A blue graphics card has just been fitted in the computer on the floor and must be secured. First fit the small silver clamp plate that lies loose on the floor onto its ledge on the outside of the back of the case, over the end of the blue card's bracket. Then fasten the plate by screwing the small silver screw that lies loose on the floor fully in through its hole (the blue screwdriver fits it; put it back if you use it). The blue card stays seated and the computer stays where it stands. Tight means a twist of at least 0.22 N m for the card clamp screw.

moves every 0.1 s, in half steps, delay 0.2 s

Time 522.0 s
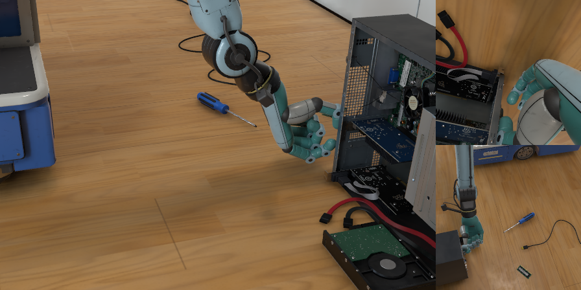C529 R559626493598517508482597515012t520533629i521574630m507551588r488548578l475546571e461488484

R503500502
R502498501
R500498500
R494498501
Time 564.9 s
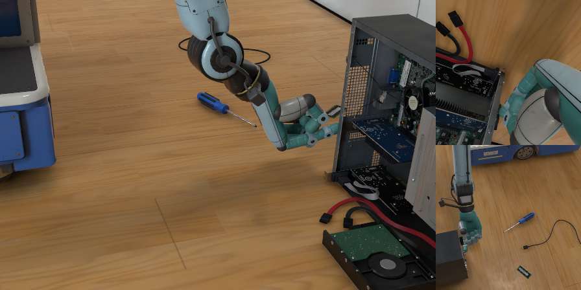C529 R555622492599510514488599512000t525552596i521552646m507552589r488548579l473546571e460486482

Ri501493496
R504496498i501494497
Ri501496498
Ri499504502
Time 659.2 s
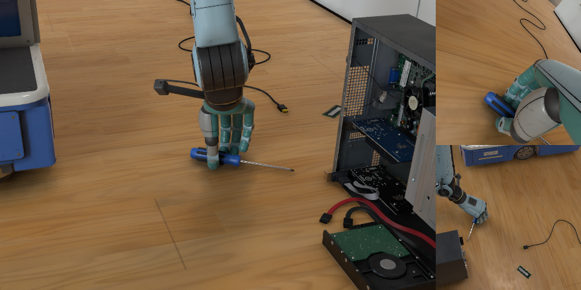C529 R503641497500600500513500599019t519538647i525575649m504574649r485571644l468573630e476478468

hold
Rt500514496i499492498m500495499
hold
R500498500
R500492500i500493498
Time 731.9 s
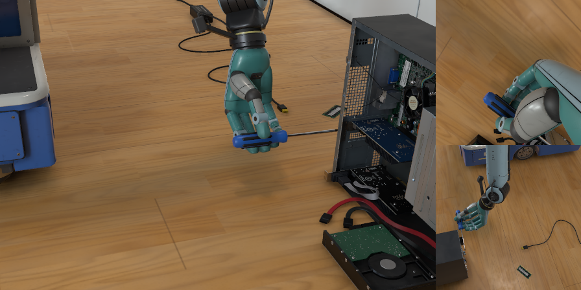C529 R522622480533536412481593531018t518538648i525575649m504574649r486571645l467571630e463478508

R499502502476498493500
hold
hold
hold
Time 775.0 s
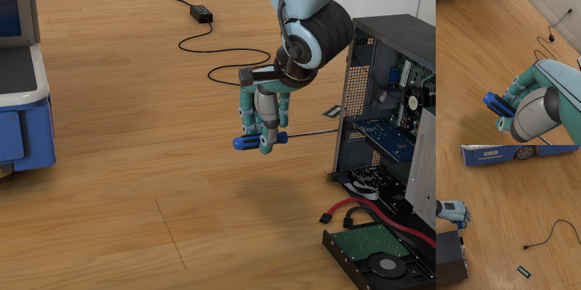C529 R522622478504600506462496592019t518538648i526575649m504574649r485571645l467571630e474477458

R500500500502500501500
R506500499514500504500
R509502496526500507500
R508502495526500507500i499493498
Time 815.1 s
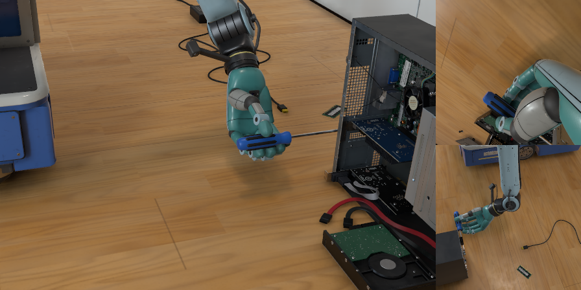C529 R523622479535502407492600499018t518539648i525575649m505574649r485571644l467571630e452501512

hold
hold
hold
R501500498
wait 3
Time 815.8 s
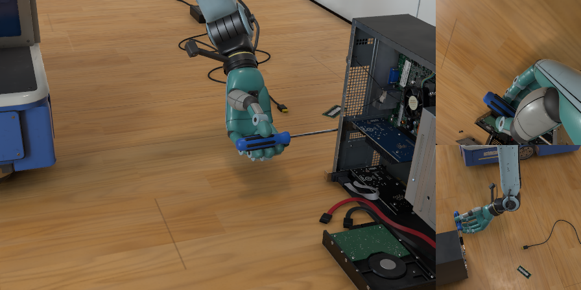C529 R523622479535502407491600499018t518539648i525575649m505574649r485571644l467571630e452502512

hold
R501498498
hold
R504498500
R506500501
R506500501
R504500500502500501500
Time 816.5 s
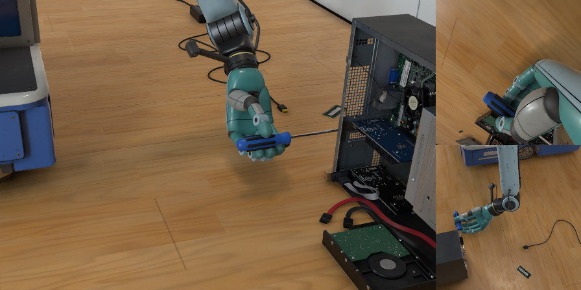C529 R523622479535502407491600499018t518539648i525575649m505574649r485571644l467571630e452502512

R504496500510500504500
R504494500520500505500
R504492500528500508500
R503492499532500508500
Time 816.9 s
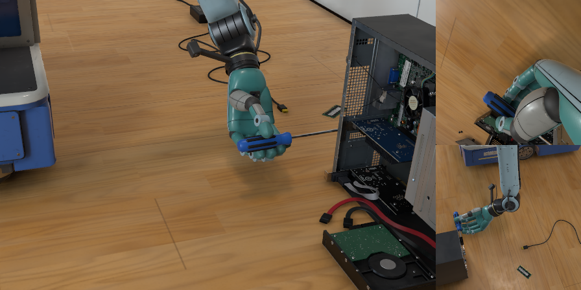C529 R523623479535504407490600501018t519539648i525575649m505574649r485571644l467571630e453499511

R503492499526502507500
hold
hold
hold
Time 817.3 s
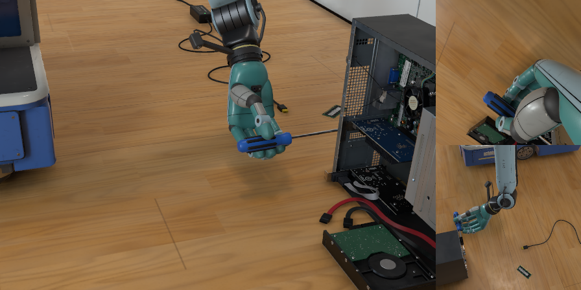C529 R523622479535519408486598515018t519539648i525575649m505574649r485571644l467571630e458489509

R502498501500500500500
hold
hold
R500500500
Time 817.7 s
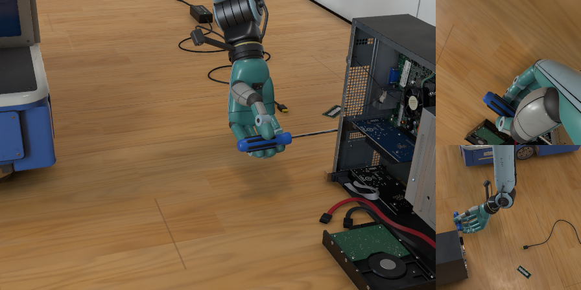C529 R523622479534521408486597517018t519539648i525575649m505574649r485571644l467571630e458488509

R497500498
hold
hold
hold
hold
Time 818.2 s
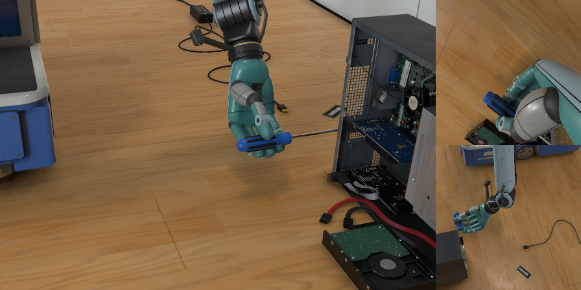C529 R523622479534521408486598517018t518539648i525575649m505574649r485571644l467571630e458488509

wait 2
R503498502
R505498503
hold
R503500502
R503500502490500496500
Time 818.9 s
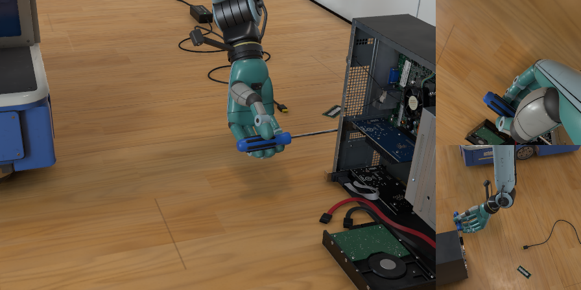C529 R523622479534521408486598517018t519539648i525575649m505574649r485571644l467571630e458488509

R503502502480500495500
R503504502472500492500
R503504502469500490500
hold
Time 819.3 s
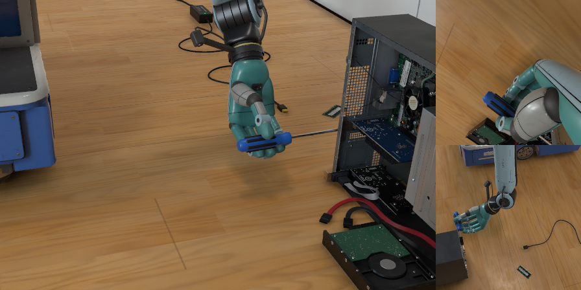C529 R523622479534515407487598512018t519539648i525575649m505574649r485571644l467571630e456494510

R501500503485498493500t498518494i500489497r500499500
hold
hold
hold
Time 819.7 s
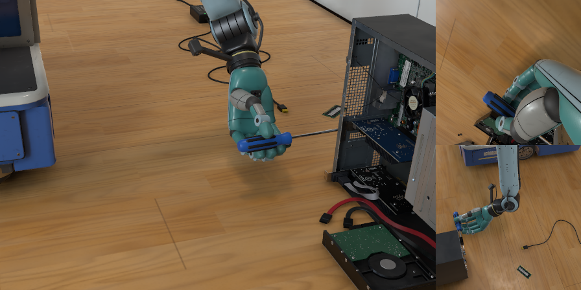C529 R523622479535503406491600500018t519539648i525575649m505574649r485571644l467571630e452501511

hold
R498500499
R496500500
hold
R496500500
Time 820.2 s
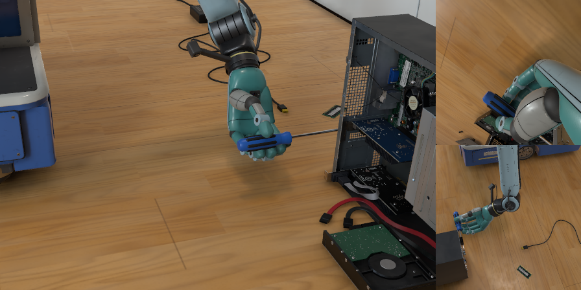C529 R523622479535502406492600499018t519539648i526575649m505574649r485571644l467571630e452501512

Rt499517495i500490497
hold
hold
R500498500
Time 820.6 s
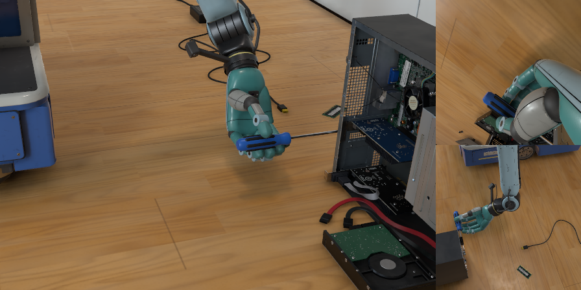C529 R523622479535502406492600499018t518538648i526575649m505574649r485572645l467571630e452501512

R500498500497500501500t499517495i499492498
hold
R500498500
R500498500500500500500t499516495
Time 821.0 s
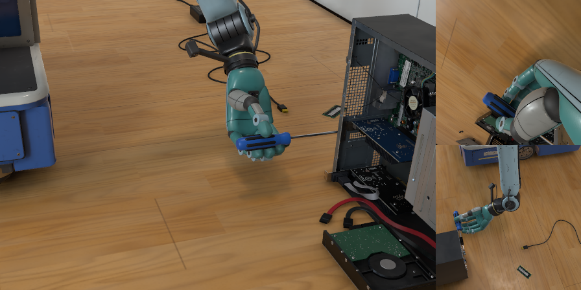C529 R523622479535502406491600498018t518538648i526575649m505574649r485572645l467571630e452502512

Rt499515495
Rm500494498
hold
hold
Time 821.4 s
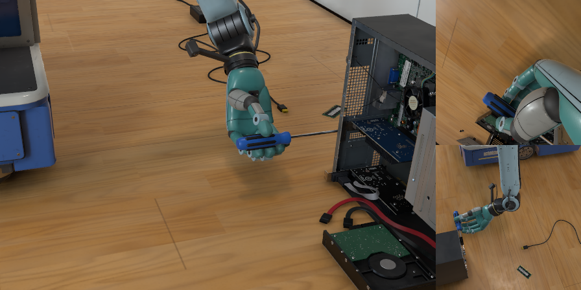C529 R523622479535502406491600498018t518538648i526575649m505574649r485572645l467571630e452501512

hold
hold
R502498501
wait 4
R499498502
R502498501
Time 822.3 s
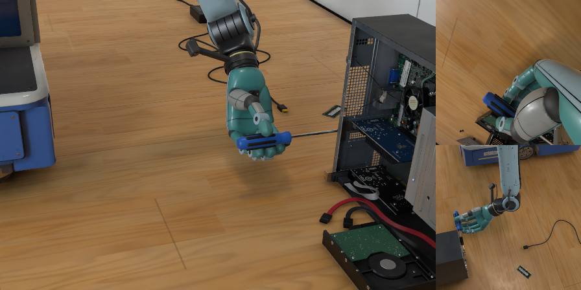C529 R523622479535502406491600498018t518538648i526575649m504574649r485572645l467571630e452501512

R505498503
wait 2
R504496500511500502500
R504494500520500505500t500515495m500493497
R504492500528500508500
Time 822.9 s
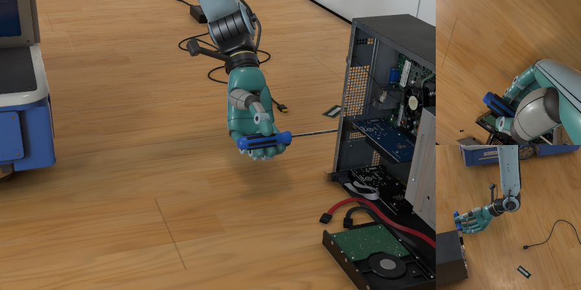C529 R523622479535502406491600499018t518538648i526575649m504574649r485572645l467571630e452501512

R503492499531500510500
hold
R503494499516500505500t500517495i499490497
hold
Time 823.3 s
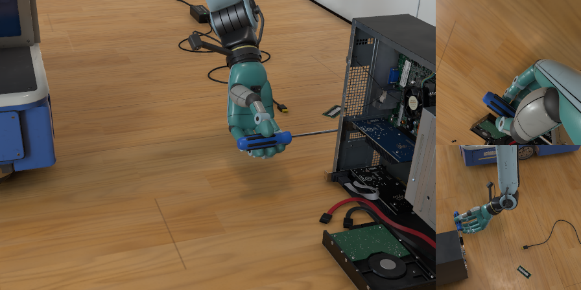C529 R523622479535515408487598512018t519538648i526575649m504574649r485572645l467571630e458490510

hold
hold
hold
R500498500t500516495
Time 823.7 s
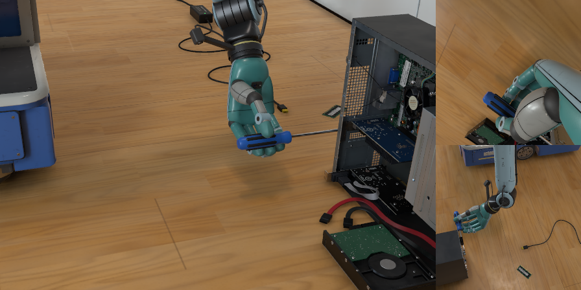C529 R523622479535520408485598516018t518539648i525575649m504574649r485572645l467571630e459488510

R497498498
hold
hold
hold
hold
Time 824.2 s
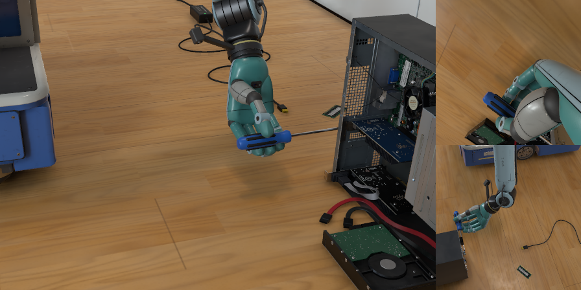C529 R523622479535521409486598516018t518539648i525575649m504574649r485572645l467571630e459487510

R499500497
hold
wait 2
R500500500
hold
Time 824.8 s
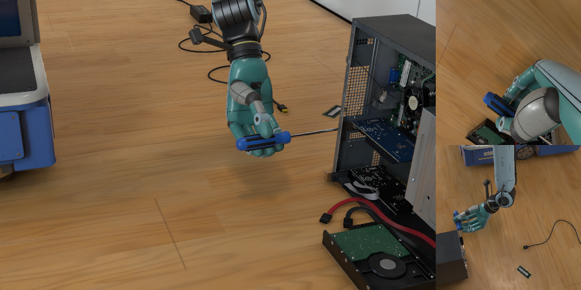C529 R523622478535520408486598516018t518539648i525575649m504574649r485572645l467571630e459487509

hold
R502502501
hold
R502502501
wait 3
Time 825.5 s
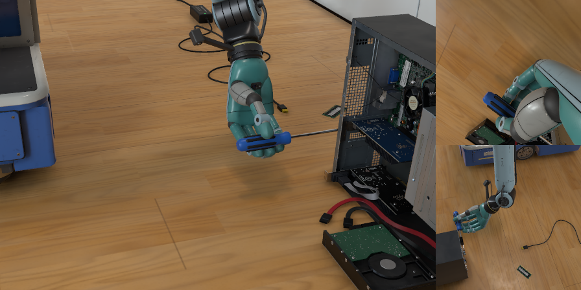C529 R523622478535520408486598516018t518539648i525575649m504574649r485572645l467571630e458488509

R500500500
R502500501t499516495
R506500501
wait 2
R503500502490500496500
R503500502481500493500
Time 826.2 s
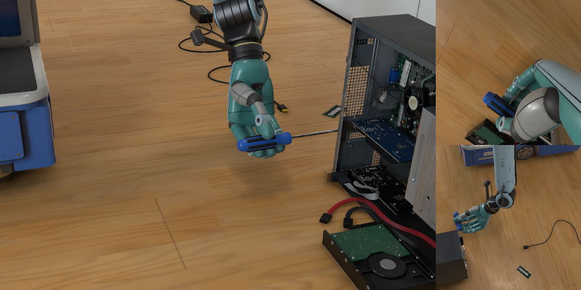C529 R523622479535520408485598516018t518539648i525575649m504574649r485572645l467571630e458488509

R502504504473500490500
R502504504470500488500
R502502504476500493500
hold
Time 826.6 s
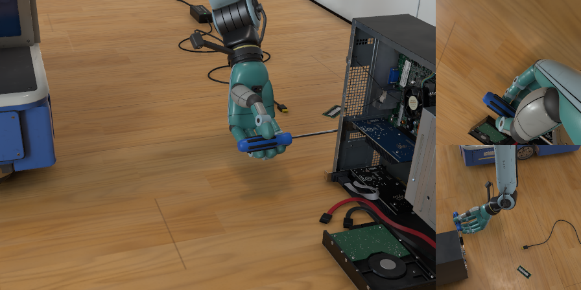C529 R523622478535511407488599507018t518539648i525575649m504574649r485572644l467571630e455497511

hold
R503498502497498498500
hold
hold
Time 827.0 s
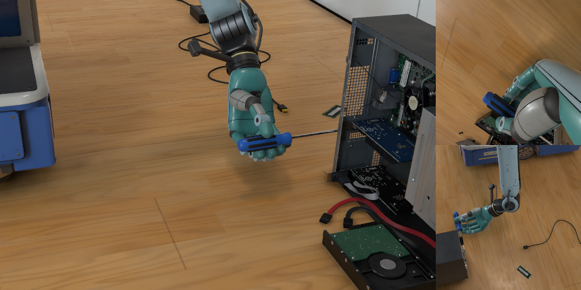C529 R523622478535503406491600499018t518539648i525575649m504574649r485572644l467571630e452502511

hold
R499498502
R496498500
hold
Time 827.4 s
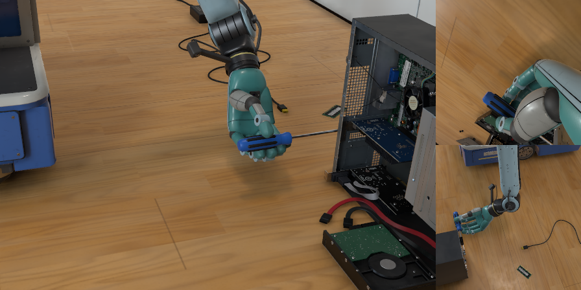C529 R523622478535502406491600498018t518539648i525575649m504574649r485572644l467571630e452502512

R496500500
hold
hold
hold
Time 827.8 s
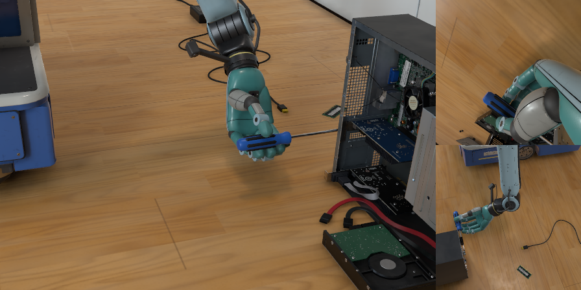C529 R523622478535502406492600499018t518539648i525575649m504574649r485572645l467571630e452501512

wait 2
R504500500
R508498502
hold
R504498500502500501500
R504498500511500502500
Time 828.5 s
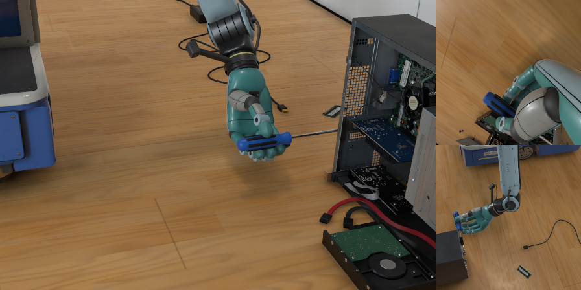C529 R523622479535502406491600499018t518539648i525575649m504574649r485572645l467571630e452502512

R504496500520500505500e520450491
R504494500528500508500
R503492499531500510500
R503492499525500509500
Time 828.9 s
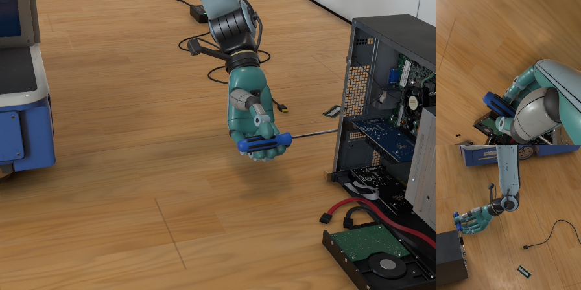C529 R523623479535509407489599506018t518539648i525575649m504574649r485572645l467571630e454497511

hold
hold
hold
hold
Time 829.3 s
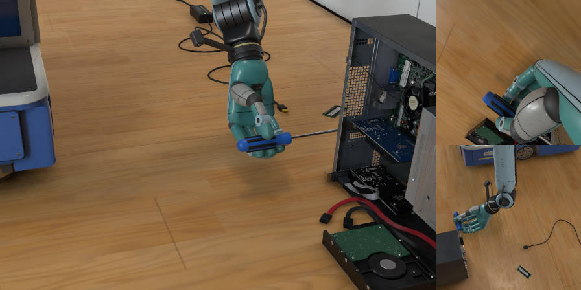C529 R523622479535520409486598516018t518539648i525575649m504574649r485571645l467571630e458489509

hold
R500498500
R497498498
hold
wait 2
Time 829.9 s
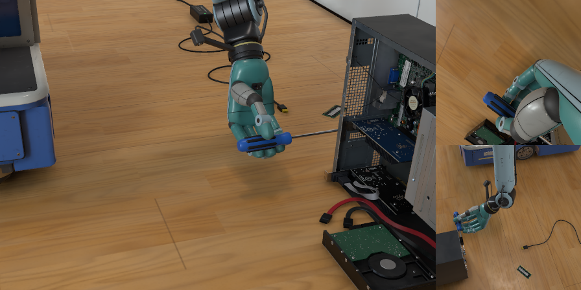C529 R523622479535521409485597517018t518538648i525575649m504574649r485572645l467571630e458488509

hold
hold
R499500497
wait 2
Rt498515496
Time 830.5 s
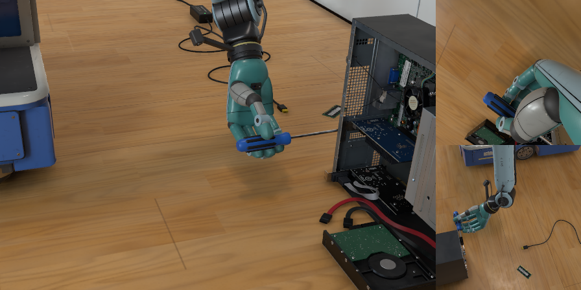C529 R523622478535521409485597517018t518538648i525575649m504574649r485572645l467571630e458488509

hold
hold
R504500500
R508498502t499515496i500492498m501494498
